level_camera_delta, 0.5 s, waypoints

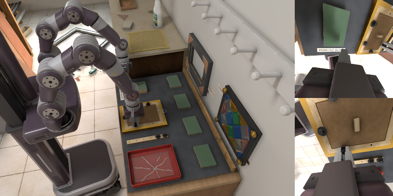R -106 864 683, -1 100 -1, 98 1 18, 13. L -164 814 949, 5 95 -32, 17 -33 -93, 0. Base. Camera 923, -4 71 71, 100 5 0

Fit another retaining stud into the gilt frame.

R500510500500500500487 B500500500
